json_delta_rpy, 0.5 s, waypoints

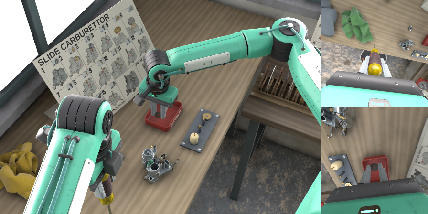R 652 -211 62, 0 0 -100, 98 20 0, 23. L 483 180 333, -5 -1 -100, 24 -97 0, 31. Base. Camera 139 433 1053, 40 -51 -76, -79 -61 -1

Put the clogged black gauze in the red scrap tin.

{"right": {"position": {"x": 1.0, "y": -1.2, "z": -22.4}, "grip": 0.20}, "left": {"position": {"x": -0.1, "y": 0.1, "z": 0.4}, "grip": 0.00}, "base": {"forward": -0.1, "left": 0.2, "turn_left": 0.0}}
